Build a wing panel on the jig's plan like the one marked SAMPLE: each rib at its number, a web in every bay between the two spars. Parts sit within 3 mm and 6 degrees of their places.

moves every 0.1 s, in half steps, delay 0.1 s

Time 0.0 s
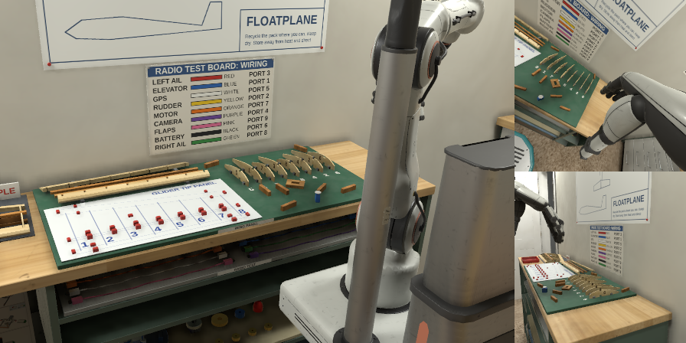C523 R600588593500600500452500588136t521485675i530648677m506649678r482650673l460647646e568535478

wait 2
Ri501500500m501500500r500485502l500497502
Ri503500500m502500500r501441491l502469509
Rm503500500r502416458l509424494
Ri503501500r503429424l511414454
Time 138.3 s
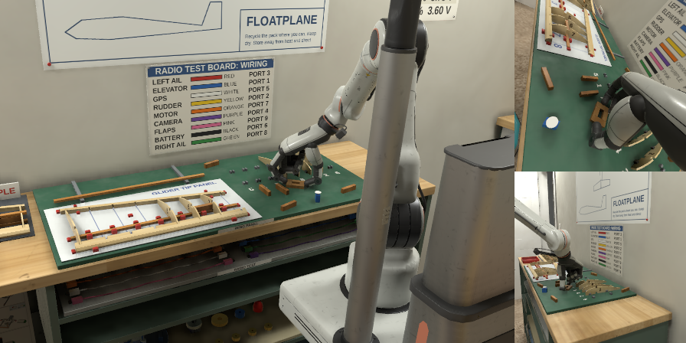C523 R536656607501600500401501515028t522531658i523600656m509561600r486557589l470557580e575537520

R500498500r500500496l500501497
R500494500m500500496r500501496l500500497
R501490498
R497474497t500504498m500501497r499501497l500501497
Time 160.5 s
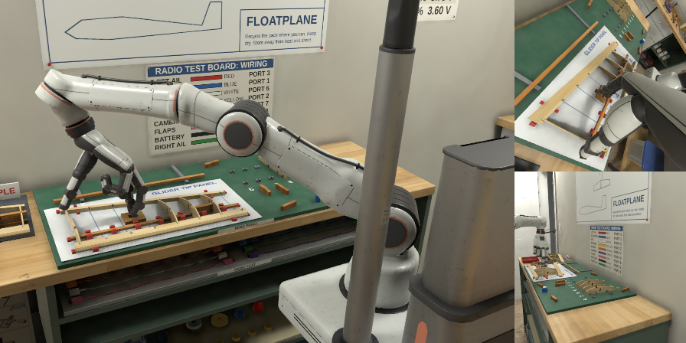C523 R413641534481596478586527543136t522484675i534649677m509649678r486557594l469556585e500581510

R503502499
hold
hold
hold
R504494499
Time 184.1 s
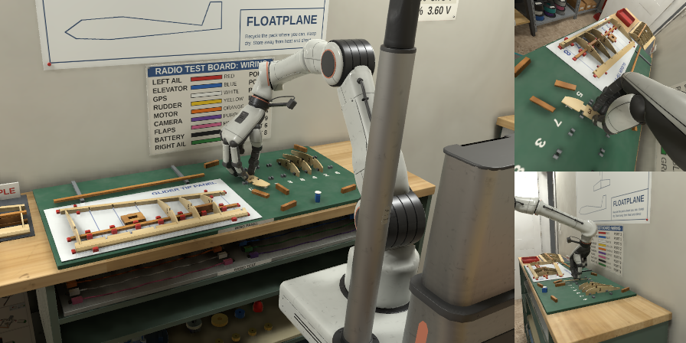C523 R500649616514599507419516444007t522555676i533583678m509584678r486557588l470556579e555552544

R504498499
R504494499
R503490499r499502498
R501484498
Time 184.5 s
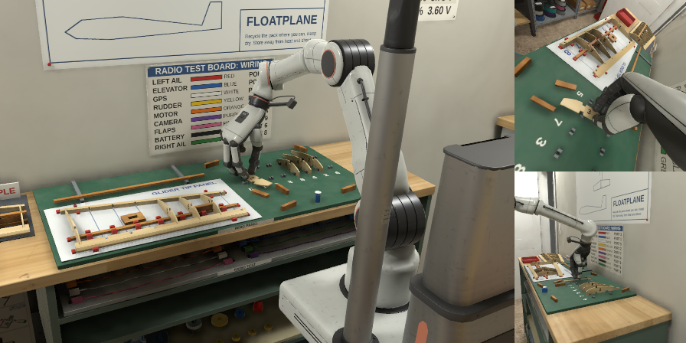C523 R501649616515599507419516444004t522556675i533581678m509581677r486558585l470557577e555552543

R501480498
Rl500500499
R500494500
hold
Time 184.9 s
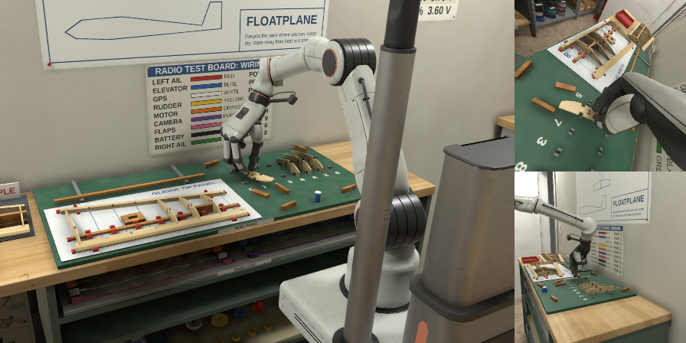C523 R501646616515599507419516444004t521556675i533581678m509581677r486559583l469557576e556551543

hold
R507498509495504509500
R512498519489510517500
R517500523486516522500
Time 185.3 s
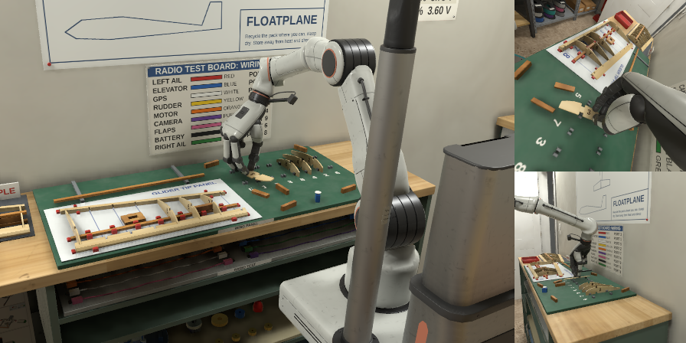C523 R501646617511599504417511446003t521556675i533581678m509581677r486559583l469557576e557553545

R515500522484518526500
R516498521483518530500
R516500521485518531500
R516502521487518529500
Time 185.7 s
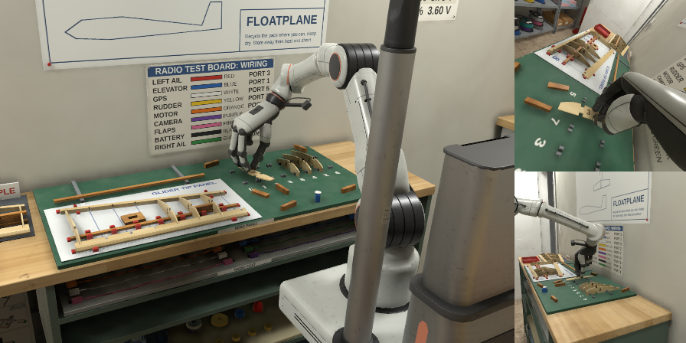C523 R503646622487599491410484459003t521556675i533581677m509581677r486559583l469557576e563556551

R516502521487518529500
R515502518491516526500
R515502518493514521500
R509500510495508513500
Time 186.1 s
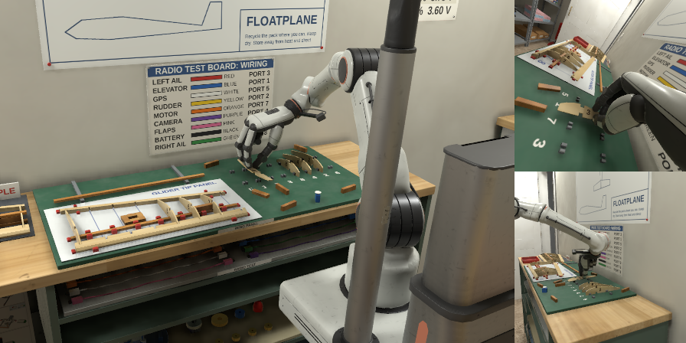C523 R505646626467593486411464471003t522556675i533581677m509581677r486559583l469557576e568559556

hold
hold
hold
hold
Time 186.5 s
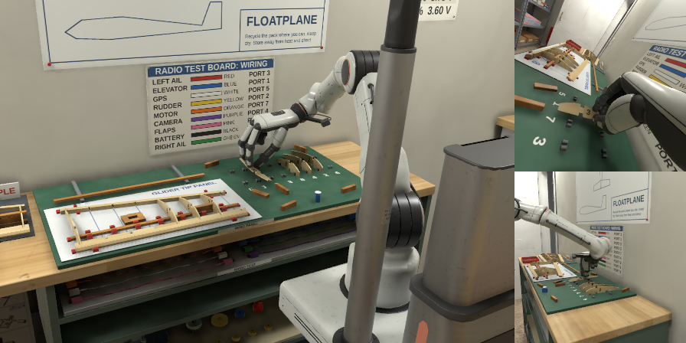C523 R505646627464592485412462473003t522556675i533581677m509581677r486559583l469557576e569560556

R500502500496506499500
R499508502492514497500
R500508500
R501504498
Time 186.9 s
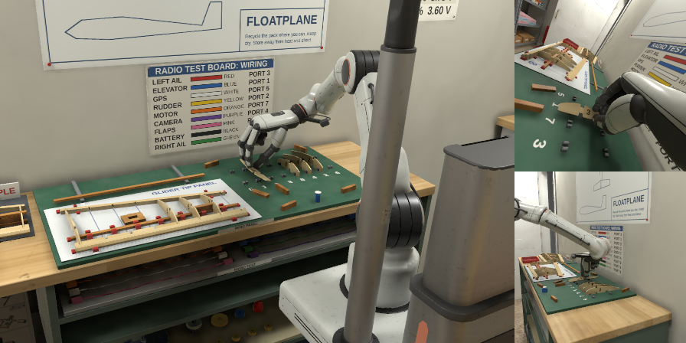C523 R505648627465592484410462479003t522556675i533581677m509581677r486559583l469557576e569559556

R501502498
R501504498
hold
hold
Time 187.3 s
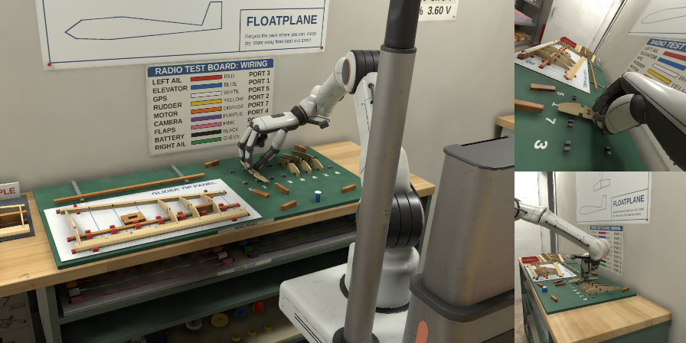C523 R505649627465592484410462479003t522556675i533581677m509581677r486559583l469557576e569559556

hold
Rt500499500m500501500r500500501l501500501
R499496497t500494501i501504500m500504500r500499503l501500502
R497496497t500489502i501508501m500508501r500500506l500499505
R495494496t500488501i501509501m500508501r500499505l500499504
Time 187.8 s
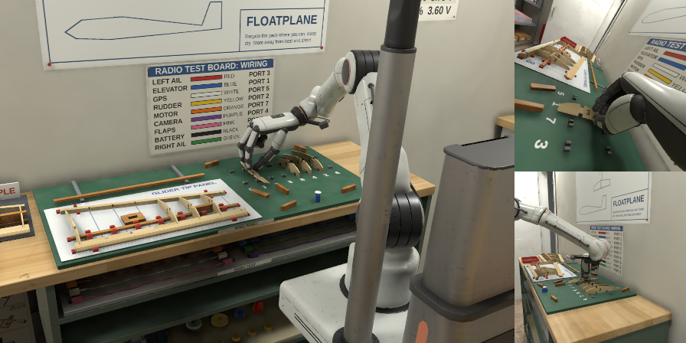C523 R505649627465592484410462479012t521551676i534584678m509585677r486559586l469557578e569559556

R499492497
R503490499r500500503l501500502
R504486499r500500503l501500502
R503482499501500498500r500500503l501500502
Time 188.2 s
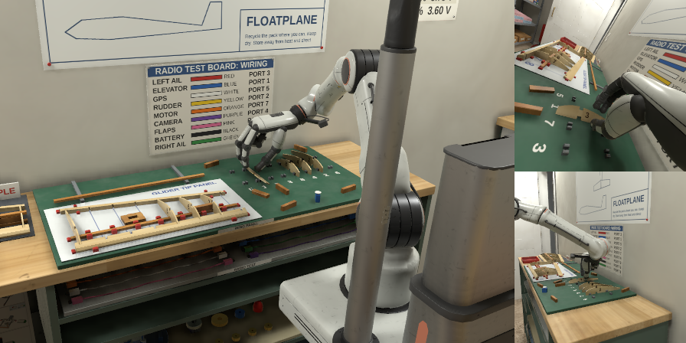C523 R505647627465592484410462479025t521543676i534590678m509590678r486558590l469556582e569559555

R499480497505494491500l500500502
R496480492509486482500r500499502
R495488485511482476500l501499502
R494496481513480477500
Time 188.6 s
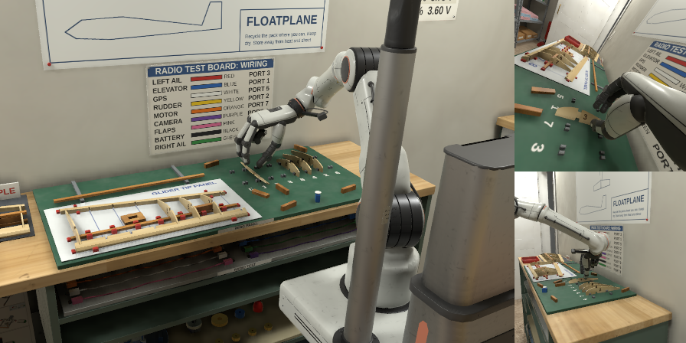C523 R505644626474596487408472472026t521543676i534590678m509590678r486558593l469556584e566557553

R495500479515480476500
R497498480515480476500
R497500478514482478500
R499502480513484481500
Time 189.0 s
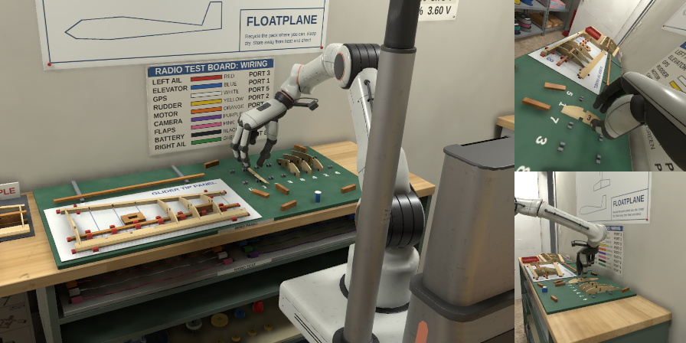C523 R505644623494600495410492457026t521543676i534590678m509590678r486557594l470555585e562554548

R498498487508490490500
R500498494
hold
hold
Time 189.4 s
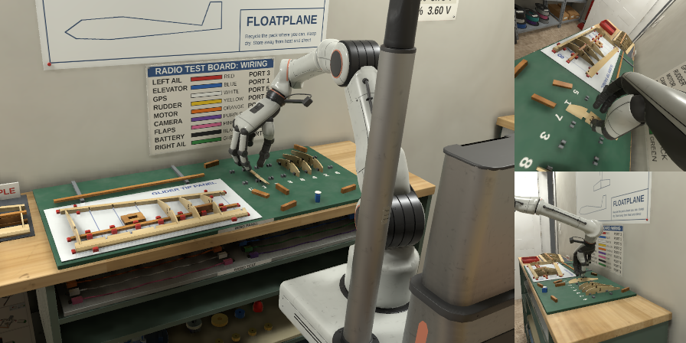C523 R505645621500600500413500451026t521543676i534590678m509590678r486557594l470555585e561553547

R500510500
R500522500500502500500
R503526499
R503522497
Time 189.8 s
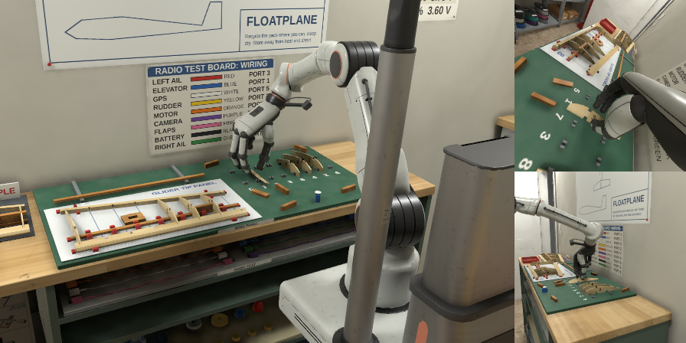C523 R505649621501600500412500452026t521543676i534590678m509590678r486557594l470555585e560553548

R501512498
hold
hold
hold
R503500499t500504500i500494500m500495500
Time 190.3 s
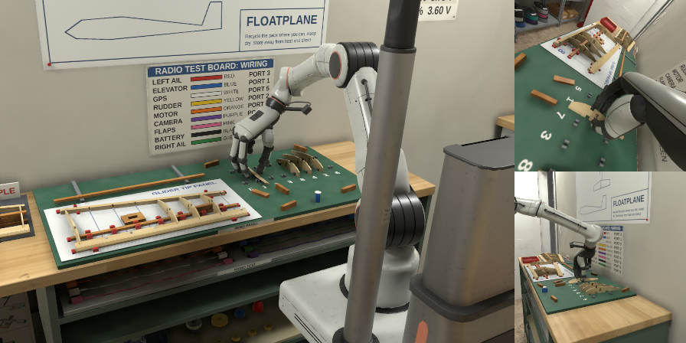C523 R505650621500600500412500452026t521543676i534590678m509590678r486557594l470555585e560554548

R504500499
R506498502t500504500i500494500m500495500
R506498502t500504501i500493500m500495500
R506498500t500503500i500494500m500495500
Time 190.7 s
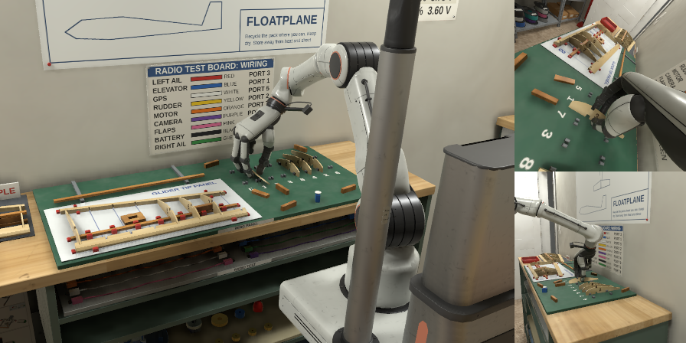C523 R505650621500600500412500452015t522547677i534583679m509584678r486557594l470555585e560554548

R506498500t500504500i500493500m500495500
R506498502t500501500i499493500m500495500
R506498502m500495500
R506498500m500494500
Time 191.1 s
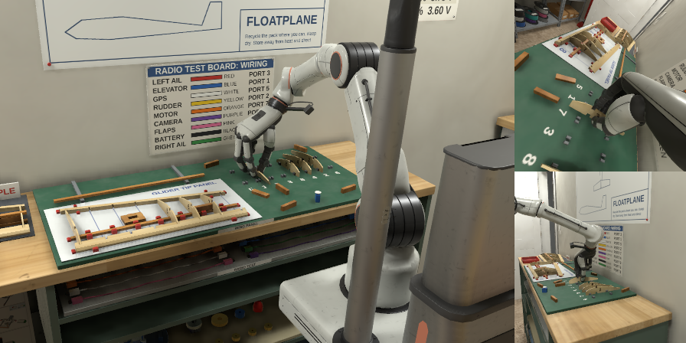C523 R507650622500600500412500452004t522550677i533574679m509577678r486557594l470555585e561554549

R504498499t500504499i500497499m500499499r500500499l500500499
R504498501t500508498i500497498m500498498r500500496l500501497
Ri500496499m500499499l501500496
R503498499r500500496l501501496
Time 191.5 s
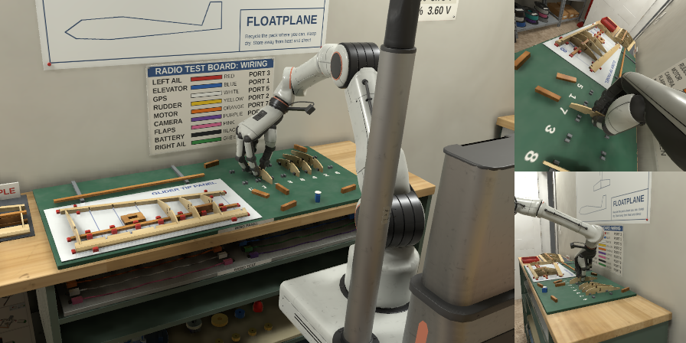C523 R507650622500600500412500452000t521553676i534573678m509576677r486557591l470556582e561554549

Rt500504499i499496499r500500496l501501496
Rr500500496
Rt501505499r500501496l500501497
hold
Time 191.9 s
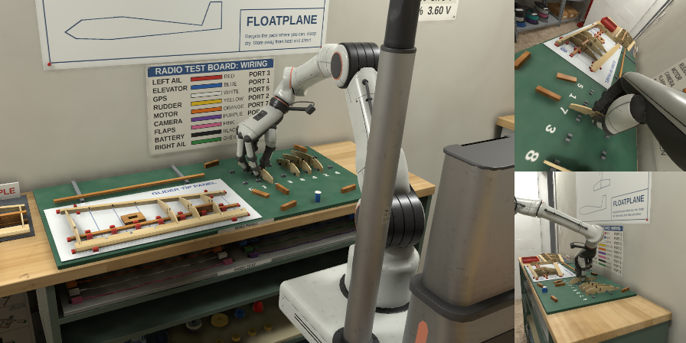C523 R507650622500600500412500452000t521552677i534571678m509575678r486557586l470557578e561554549

hold
R500482500r499502498l500500499
R498468499499502502500
R492472499495512507500
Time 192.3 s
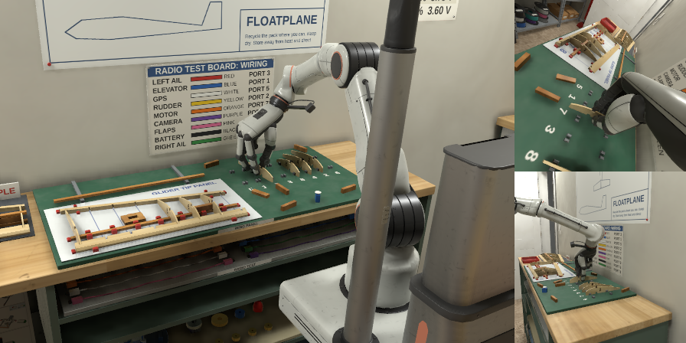C523 R507646622499600499412499453000t521552677i534572678m509575678r486559584l469557576e561553548

R488490498494522511500
R484502498495520509500
R481504500497512508500
R485504499
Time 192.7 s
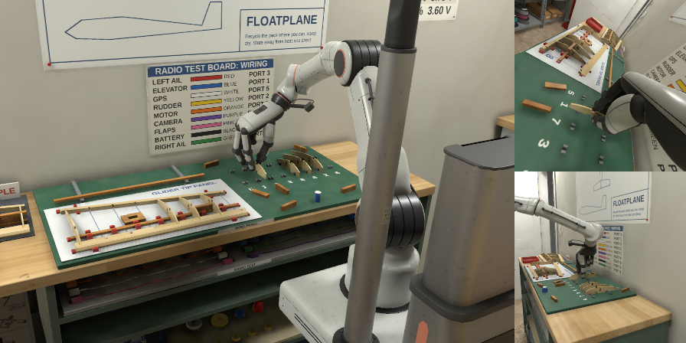C523 R503646622493600496407492464000t521552677i534572678m509575678r486559584l469557576e562553547

hold
hold
hold
R503500499
R503504497503500499500
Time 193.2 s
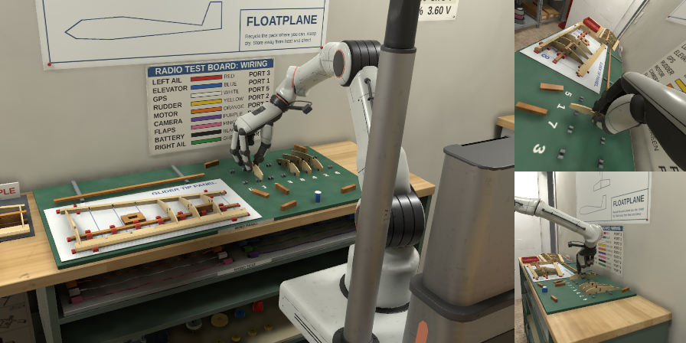C523 R502647622493600496407492464000t521552677i534572678m509575678r486559584l469557576e562553547

R503506497
R501506496
R501506498
R501506498
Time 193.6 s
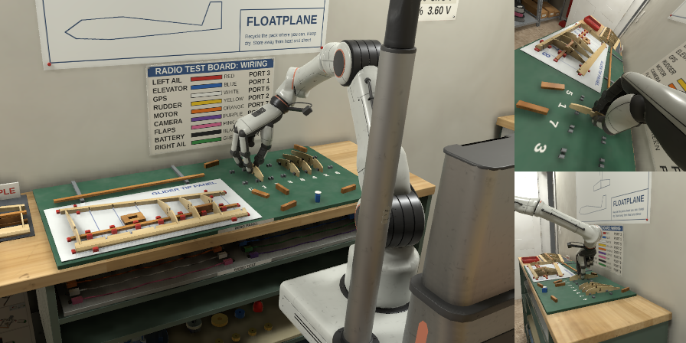C523 R502648622493600497407493464000t521552677i534572678m509575678r486559584l469557576e562552547

R501506498
R501506498
R501504498
hold
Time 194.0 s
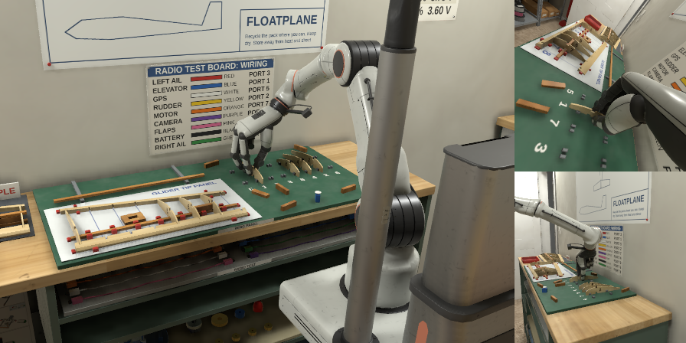C523 R502650622493600497407493464000t521552677i534572678m509576678r486559584l469557576e562553547

Rt502505499m499497499
hold
hold
R503496499500498500500t501503499i499498499m500499499
